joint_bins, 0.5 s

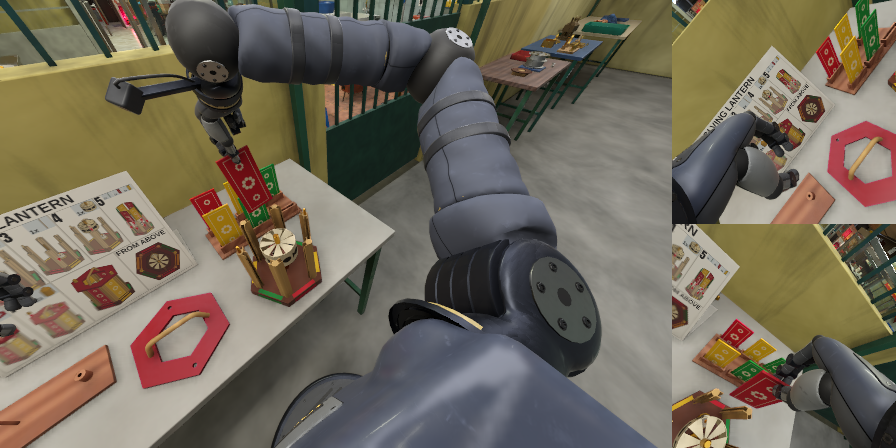R joints 115 42 -92 110 74 -88 65, 543 -161 350, 3 -12 -99, 100 -1 3, 0, tips 15 40 125, 24 54 126, 7 55 126, -10 43 56, -22 42 51. L joints 100 65 -85 121 78 -70 40, 500 220 272, -1 0 -100, -94 34 0, 24, tips 15 -27 124, 23 -66 126, 6 -66 125, -10 -40 66, -22 -39 59. Torso joints 646. Base. Camera 108 -51 595, 49 -44 -75, -66 -75 0

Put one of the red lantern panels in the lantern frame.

128 125 129 134 128 125 136 0 128 128 128 128 128 128 128 128 128 128 128 128 128 128 128 128 128 128 128 128 128 128 65 128 128 128 128 128 128 128 128 128 128 128 128 128 128 128 128 128 128 128
